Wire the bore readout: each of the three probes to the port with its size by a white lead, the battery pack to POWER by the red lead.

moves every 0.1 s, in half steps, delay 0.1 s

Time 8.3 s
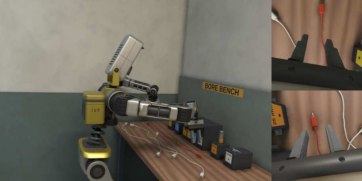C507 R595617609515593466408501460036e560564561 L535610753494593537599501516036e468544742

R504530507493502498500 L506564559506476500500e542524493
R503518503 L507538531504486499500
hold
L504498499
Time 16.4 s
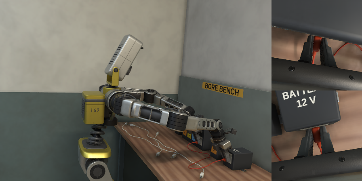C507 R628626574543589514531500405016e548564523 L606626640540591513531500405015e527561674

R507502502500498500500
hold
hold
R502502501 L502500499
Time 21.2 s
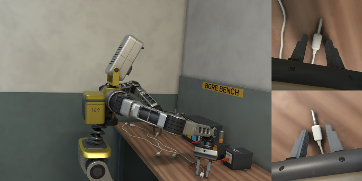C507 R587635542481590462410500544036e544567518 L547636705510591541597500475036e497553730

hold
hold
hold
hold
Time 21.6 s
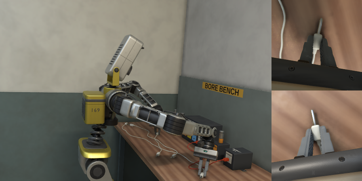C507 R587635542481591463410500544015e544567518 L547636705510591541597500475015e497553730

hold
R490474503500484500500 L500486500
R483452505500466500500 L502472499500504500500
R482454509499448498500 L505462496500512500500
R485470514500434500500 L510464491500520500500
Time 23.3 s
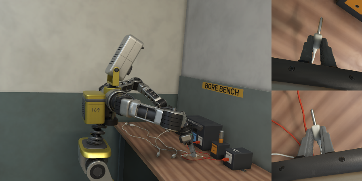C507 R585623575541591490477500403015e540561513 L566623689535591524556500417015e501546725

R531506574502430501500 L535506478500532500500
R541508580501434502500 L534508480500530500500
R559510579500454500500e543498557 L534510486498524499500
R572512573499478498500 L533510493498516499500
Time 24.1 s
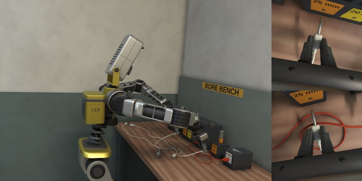C507 R606626601539591513531500405015e552562530 L579626684540591513531500405015e507550721

hold
hold
hold
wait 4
R495484497
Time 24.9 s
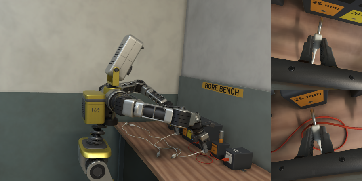C507 R606626601540591513531500405015e553562531 L580626684540591513531500405015e507550720

R491468496
R496454499
R502456501
R504470501
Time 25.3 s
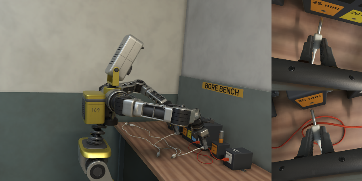C507 R605619601540591513531500405015e552560529 L579626684540591513531500405015e507550720

hold
R500498500
hold
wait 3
R464486481496500514500
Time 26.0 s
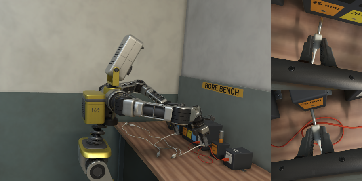C507 R606616601540591513531500405015e552559529 L580626684540591513531500405015e507550720

R425470461491500527500
R409456451489500536500
R419458454488500539500
R451472472491498527500
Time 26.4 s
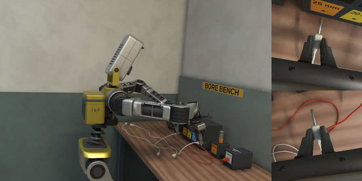C507 R594611594525596508531500405015e549556524 L579626684540591513531500405015e507550720

R480490489
hold
hold
hold
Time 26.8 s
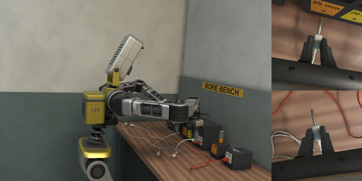C507 R587608590513599505531500405015e548554523 L579626684540591513531500405015e507550720

hold
R526520518502500493500
R551544534504500486500
R568564541509502473500e518524528
R573570540512502461500e510526520
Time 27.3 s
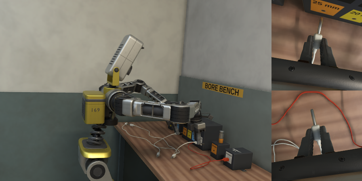C507 R594613595520598507531500405015e550556526 L580626684540591513531500405015e507550720

R562562530511500466500
R548550522507500479500
R526528511503500489500
R509510504
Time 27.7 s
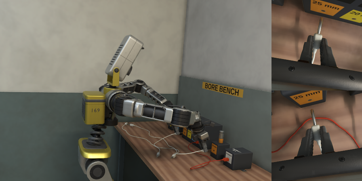C507 R606626601539591512531500405015e552561530 L580626684540591513531500405015e507550720

hold
hold
R509500502 L500498500496502509500
R518500505 L501494502494502516500
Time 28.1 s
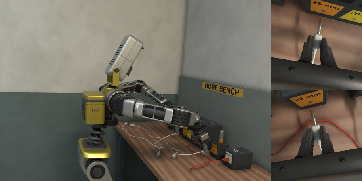C507 R607626601540591513531500405015e553562531 L579626684539591513531500405015e507550720

R519500507 L509494502496500514500
R516500506 L516498504
R514498506 L516500506
R514498504 L514500504
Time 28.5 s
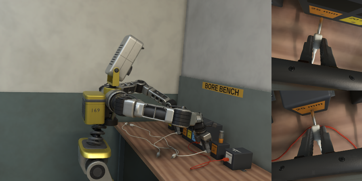C507 R610626602540591512531500405015e554562533 L582626685532594510531500405015e508550719

R511498503502500499500 L514500504
L514500504
L512498505
L507498502
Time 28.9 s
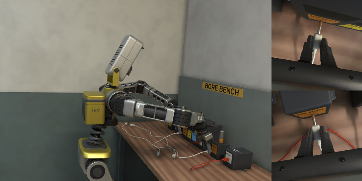C507 R612626603539591513531500405015e554563534 L584626685531594510531500405015e509551717

hold
hold
R512498505499500498500 L514498504501500498500
R525500508501500496500 L525500508501500496500
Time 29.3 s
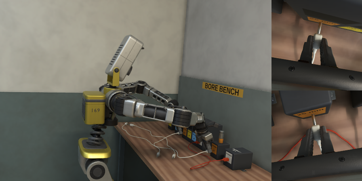C507 R612626603539591513531500405015e554563534 L585626686532594510531500405015e510551717

R534500511 L534500511501500496500
R539502512502500493500 L534500511501500496500
R541502511 L539500512
R536502511 L537502513502500493500
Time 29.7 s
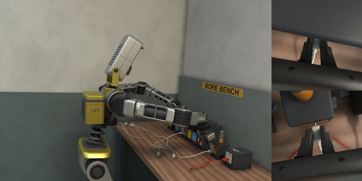C507 R617626604540591513531500405016e556563538 L590626687532594511531500405016e512553715

R531502508 L532502510
hold
hold
R513502503501500498500 L514500504501500496500
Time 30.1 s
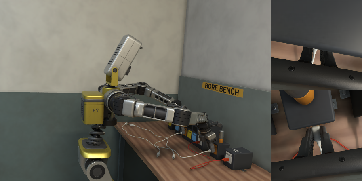C507 R617626604540591513531500405015e556564540 L590626687531594511531501405015e513554713

R499500498502500499500 L500500500499500498500e492486508
R498500499500500500500 L498500499
R498500499500500500500 L498500499
hold
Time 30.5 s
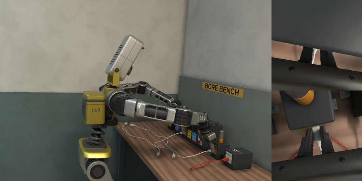C507 R617626604539591513531500405015e556563538 L590626687532594511531500405015e512552714

hold
hold
R498500499500500500521 L498500501498500501521
hold
L498498501500500500500
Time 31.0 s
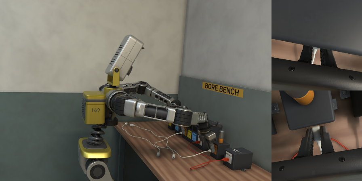C507 R617626604540591513531500405023e556563538 L590626687532594510531500405029e512552715

R500502500
R498498499 L496496501
R484476496500506500500 L479472508500488500500
R471452494500516500500 L457446518502474499500
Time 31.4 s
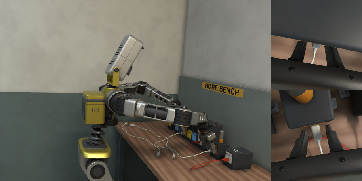C507 R617626604539591513531500405036e556563538 L589626687532594510531500405036e511552715

R459450493500536500500 L437448536501454498500
R453464495500552500500 L425466552501438498500
R449478498498562501500 L416482565502430499500
R448484498498564501500 L412486570502430499500
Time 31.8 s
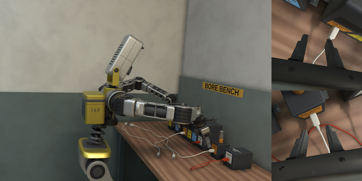C507 R609617603542591504508501400036e555559536 L577616694529594520558500419036e504544722

R442490500500564500500 L408492578502434499500
R438492501500562500500 L404496581502436499500e435488543
R434496502501562502500 L402500581502438499500
R432500502501562502500 L402500579502440499500
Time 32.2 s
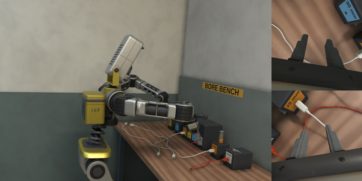C507 R597614603539591484462500407036e557558542 L558614710517593533590500456036e492541731

R430504503500562500500 L400504580502442501500
R431504505498562501500 L400506582502440501500
R433506506498564501500 L402506581502440501500
R437510505500564500500 L403508577502438501500
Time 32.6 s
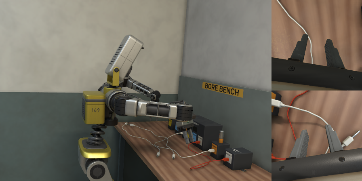C507 R582615603528591469426500433036e559559549 L537614727501592538600500498036e475543739

R441512504500564500500 L408512571502436501500
R447512504500564500500e502412537 L415512567502432501500e462514506
R455514504500564500500e503408532 L424514561503428503500e454524507
R465512501499568498500e500458521 L431518550503426503500
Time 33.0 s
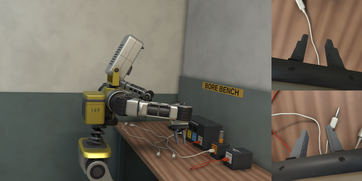C507 R569617605511591460404499472036e560557556 L518617743482592536590500544036e460547743

R468526503501564502500 L444526537503428503500
R480526502500556500500 L463526523503434503500
R488518501500534500500 L480518512502458501500
R496506501500512500500
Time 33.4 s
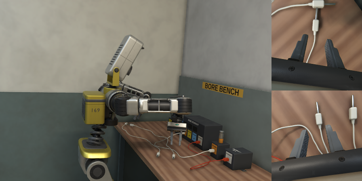C507 R563621605492591458402500518036e560554558 L506622751465591523556500583036e456552744

L500500500
hold
R499504496 L496504501
R494520479500498500500 L480518510
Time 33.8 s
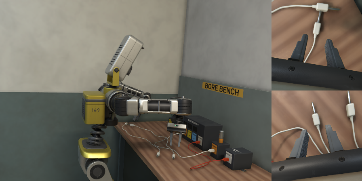C507 R562622605490591459403500523036e560554558 L505622752463591521550500587036e456552744

R491536461500496500500 L464536520
R492546465 L467546517
R496546478 L480546512
R499540490 L491540507
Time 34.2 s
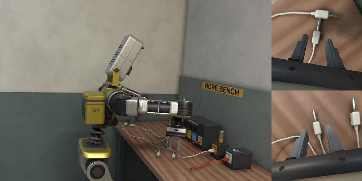C507 R561628599491591459402500521036e560557554 L499629755463591521550500587036e451555744

R499530498 L496532501
R500516500 L499518498
R500506500
hold
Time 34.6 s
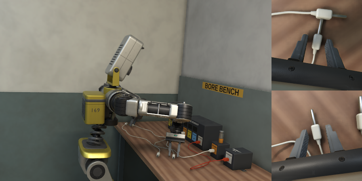C507 R561635598491591459402500521036e560561553 L498635756463591521550500587036e452556744

hold
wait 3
R501498502
hold
hold
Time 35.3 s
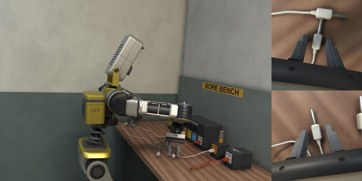C507 R561635598491591459402500521036e560561554 L498635755463591521550500586036e452556744

hold
R500500500500500500464 L500500500500500500464
hold
hold
hold
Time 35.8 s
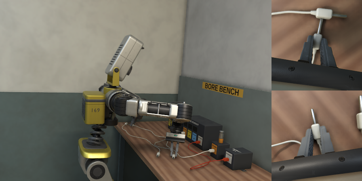C507 R561635598491591459402500521016e560561554 L498635756463591521550500586015e452556744

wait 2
R504472505500490500500 L508474500500514500500
R506444515500476500500 L516450500500530500500
R510438528500456500500 L526450497500550500500
R513452540500440500500 L534468495500564500500
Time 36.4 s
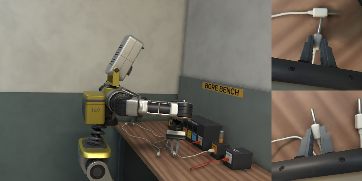C507 R561629600494591458401500513015e560557554 L500630755466591525559500581015e451555744

R517464553500432500500 L546480493500572500500
R517470562500430500500 L554482491500574500500
R520474571500432500500 L561486487500572500500
R522480579500434500500 L566490484500572500500
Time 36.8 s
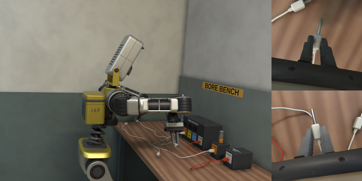C507 R565621610514591460406500467015e560552563 L509625754482591538591500542015e450555744

R524486587502434499500 L572494482500572500500
R523490591502434499500 L576494481500572500500
R523494591500434500500 L577496478500570500500
R524498593500434500500 L577498478500570500500
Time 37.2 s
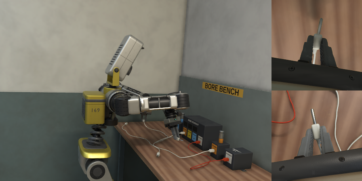C507 R570617628531591471432500427015e559550574 L524623750504591542600500491015e454554744

R524504593502434499500 L575502479500572500500e524488497
R523506589502432499500 L575504477499572498500
R521510583502432499500 L571504480499572498500
R522514579500432500500 L567506479500572500500
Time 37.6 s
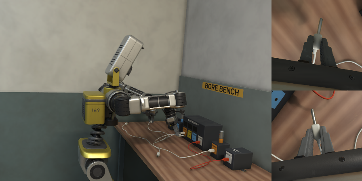C507 R575617648541591489474500403015e557550584 L540623745524591535582500442015e460552744

R523520575500434500500 L564508482500572500500
R525524568502438499500 L562508485500568500500
R529528552502458499500 L560508492500548500500
R533528536500480500500 L553508498500528500500
